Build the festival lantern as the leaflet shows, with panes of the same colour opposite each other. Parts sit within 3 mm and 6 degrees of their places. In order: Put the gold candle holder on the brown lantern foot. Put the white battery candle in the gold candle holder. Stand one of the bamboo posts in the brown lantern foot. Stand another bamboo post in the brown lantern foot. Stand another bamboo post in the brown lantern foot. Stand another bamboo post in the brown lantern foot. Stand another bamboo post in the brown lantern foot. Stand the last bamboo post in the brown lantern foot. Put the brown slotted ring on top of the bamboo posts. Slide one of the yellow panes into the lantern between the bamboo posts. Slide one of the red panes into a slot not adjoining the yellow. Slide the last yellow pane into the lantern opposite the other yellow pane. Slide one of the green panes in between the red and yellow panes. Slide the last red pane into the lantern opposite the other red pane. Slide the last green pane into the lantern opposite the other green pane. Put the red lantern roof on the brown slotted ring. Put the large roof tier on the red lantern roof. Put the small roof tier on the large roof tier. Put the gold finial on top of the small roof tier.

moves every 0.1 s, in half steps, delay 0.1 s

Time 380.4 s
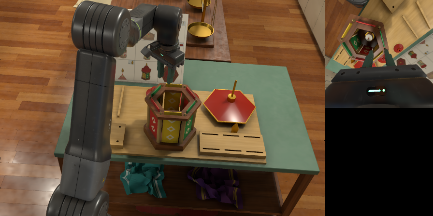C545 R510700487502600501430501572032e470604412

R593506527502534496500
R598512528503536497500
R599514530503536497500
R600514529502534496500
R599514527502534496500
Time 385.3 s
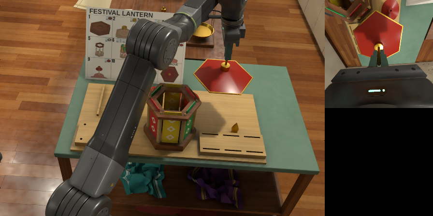C545 R558684499509600500505500600008e495625430

R408466448
R408468448
R407468449
R409470449501498501500
R414480451
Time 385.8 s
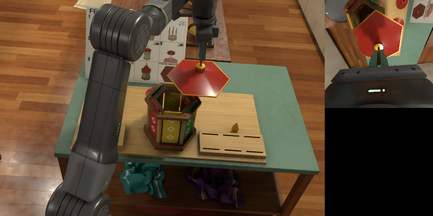C545 R534676485509600500505500600008e478606412

R420492456
R436514464
R452530473
R471538483499500501500
R485536489
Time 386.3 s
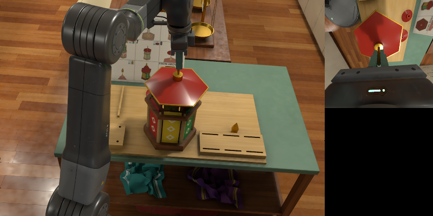C545 R517679476509600500504499600008e468598398

R495526494
R497512497
R499504499
hold
hold
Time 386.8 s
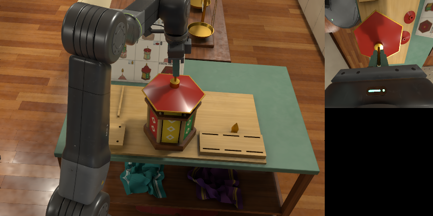C545 R516684475508600500504500600008e467598399

hold
R500502497
R503508497
R503514497
R500516497
R497512497
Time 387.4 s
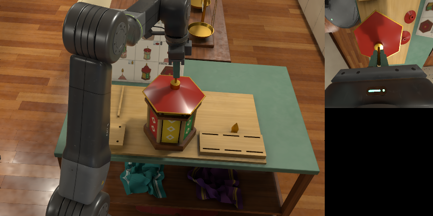C545 R516686475508600500504500600008e468598399

R497508497
hold
hold
hold
hold
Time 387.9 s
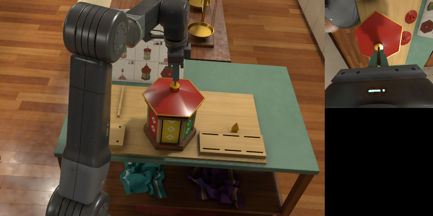C545 R516689475509600500504500600008e468599400

R500500497500500500524
hold
hold
hold
hold
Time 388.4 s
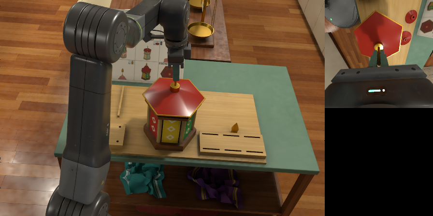C545 R516689475509600500504500600028e468599400

hold
hold
hold
hold
R499488499
R499476499
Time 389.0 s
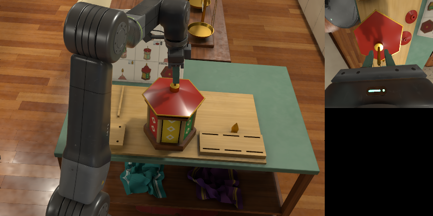C545 R516689475509600499504500600032e468599400

R499460499
R500450497
R501448499
R507454499500500500514
R521470503
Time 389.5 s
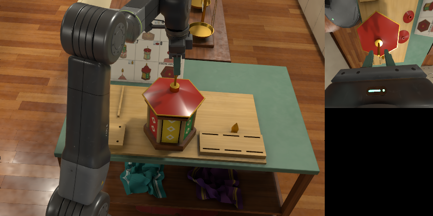C545 R516679475509600500504500600032e467598397

R538490509
R557514516
R571532523
R576548534
R571558544
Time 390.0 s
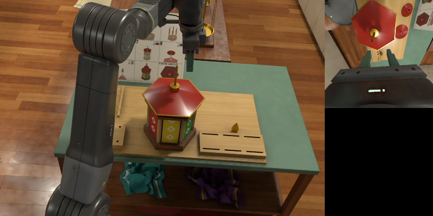C545 R528679479508600499504500600046e473601404

R551564557
R530564567
R508566578
R494566583
R484566584
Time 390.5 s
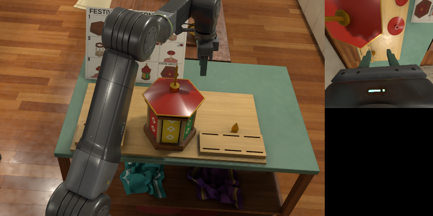C545 R540695495508600499504501600046e483614423

R481568581
R482576573
R482584561
R487592546
R493596531
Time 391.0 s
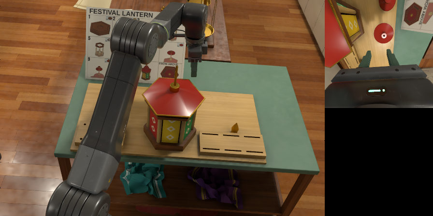C545 R536716516509600499504501600046e484631440

R496594517
R497588508
R499570501
R499552499
R500530497
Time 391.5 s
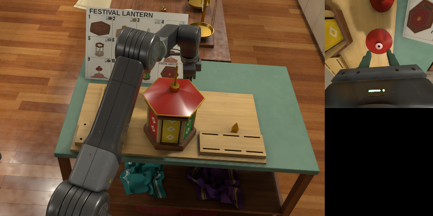C545 R534740521509600499504500600046e486643449

R500516497
R500504497
R500502497
hold
hold
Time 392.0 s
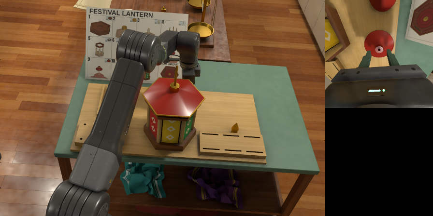C545 R534745521509600499504500600046e486645450

hold
R499510499
R499522499
R499528499
R499526499500500500460
R499516499500500500460
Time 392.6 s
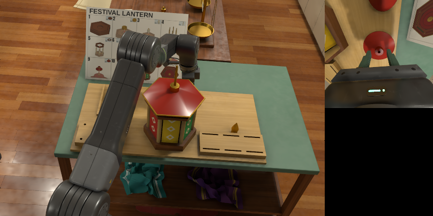C545 R534749521509600499504500600046e487647451

R499508499500500500460
hold
R500500497500500500460
R500498497500500500474
hold
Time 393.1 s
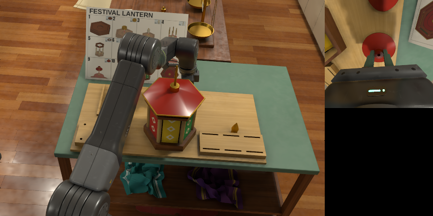C545 R534751521509600499504500600025e487649452

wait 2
R499488499
R499474499
R500450500
R501430499
R500412497
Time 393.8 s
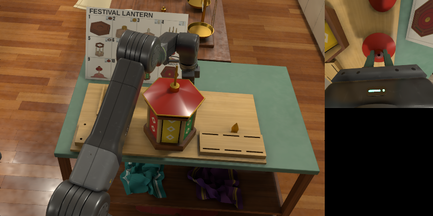C545 R534744521509600499504500600025e486646450

R500400497
R500394497
R500392497
R499392499
R499392499
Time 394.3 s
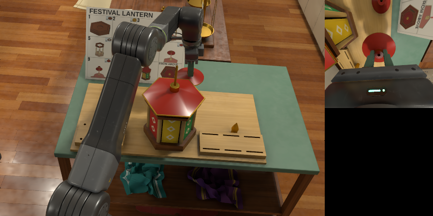C545 R534718521509600499504500600025e484636444

R499392499
R500392497
R499392493
R495396486
R489402470
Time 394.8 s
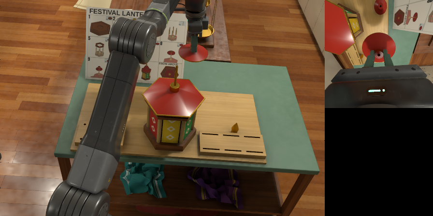C545 R534689521509600499504500600025e483631441

R482412452
R473426433
R468444419
R464458409
R462468406
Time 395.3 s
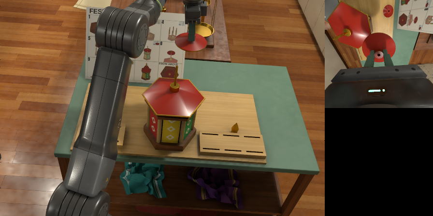C545 R528670505509600500504500600025e478616427

R460474404
R460480404
R465488413
R472496426
R479506449
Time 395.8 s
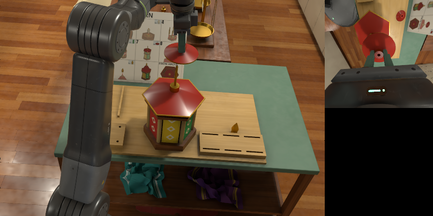C545 R518665481509600500504500600025e469600402

R486514467
R493514483
R498510494
hold
R499502499
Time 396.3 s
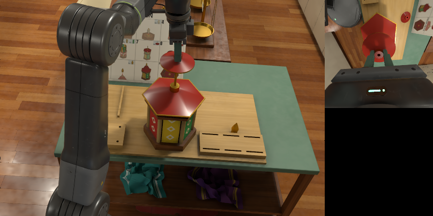C545 R516668475509600499504500600025e466597395

hold
hold
hold
R500504497
R500510497
R500514497
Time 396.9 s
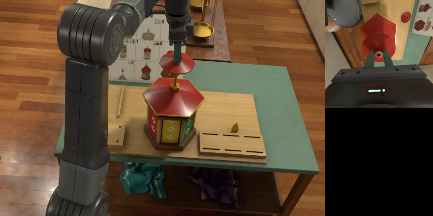C545 R516669475509600499504500600025e466597396

R499518499
R499524499
R499532499
R500540497
R499546496
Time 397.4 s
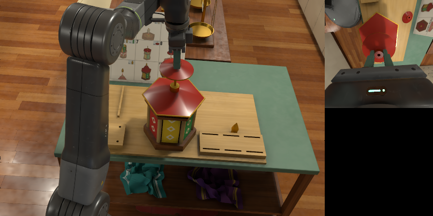C545 R516676475509600499504501600025e467597397

R499550496
R499548499
R499542499
R499534499
R500524497
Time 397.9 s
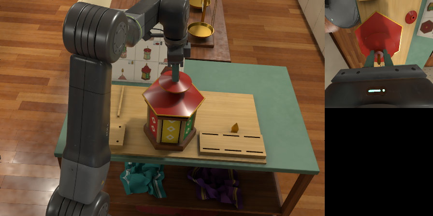C545 R516689475509600499504501600025e468599400

R500514497
hold
hold
hold
R499500499500502500521
hold
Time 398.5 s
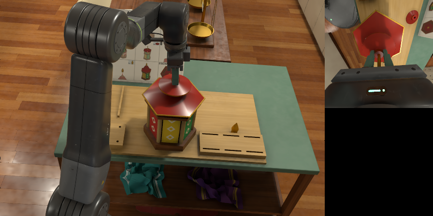C545 R516691475509600499504500600025e468599401

hold
hold
hold
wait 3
R500488497
R500474497
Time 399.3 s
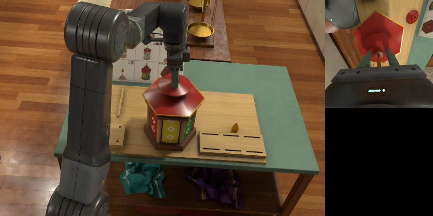C545 R516692475509600499505500600046e468599401

R499452499
R497432497501500501500
R496420501
R494418505500500503500
R488436516
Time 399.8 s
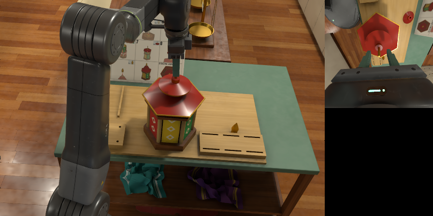C545 R516678475508600500505500600046e467598397

R482462524500500503500
R475500535
R470530545500500503500
R468558555
R470572559500500503500
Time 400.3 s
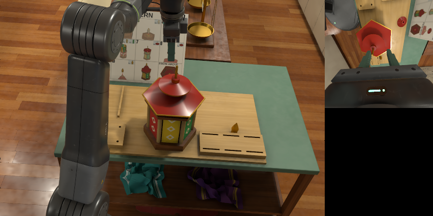C545 R510672483506600499505500600046e466599402

R474580564
R478582565503500503500
R483582566
R488582567503500503500
R492582569
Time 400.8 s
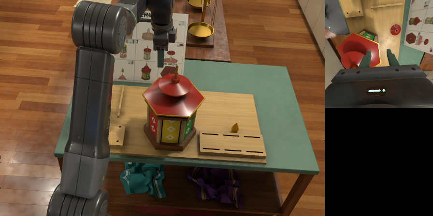C545 R504693501504600499505500600046e467608419

R493582570500500503500
R492584566500500503500
R494588562503500503500
R496590552
R498594542501500501500
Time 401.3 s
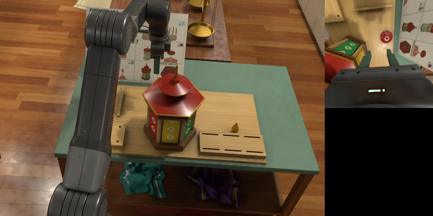C545 R502716519501600499505501600046e469625439

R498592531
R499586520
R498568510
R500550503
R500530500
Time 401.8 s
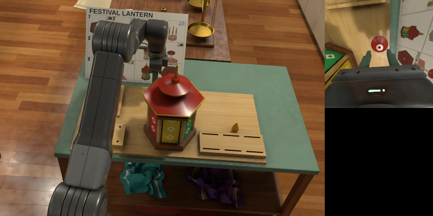C545 R501741528500600499505501600046e471640451

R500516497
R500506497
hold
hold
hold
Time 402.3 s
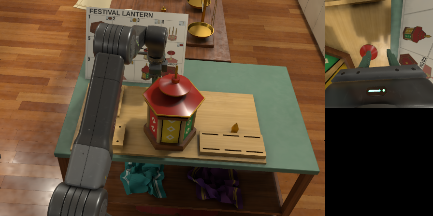C545 R501745528500600500505500600046e471642452

R503498489
R507498478
R513498467
R515498463
R513498467
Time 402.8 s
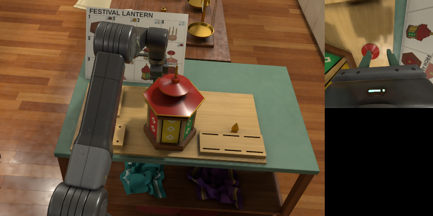C545 R502745524500600500505500600046e472639450

R508498476
R505498488
hold
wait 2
R499500496500502500500
R500500494500508500500
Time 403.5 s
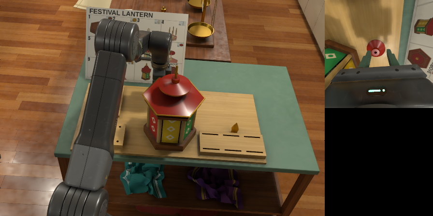C545 R504745519500600500505500600046e473636448

R502502496500514500500
R502504496500520500500
R502506496501524501500
R502504493501524501500
R502504493500524500500
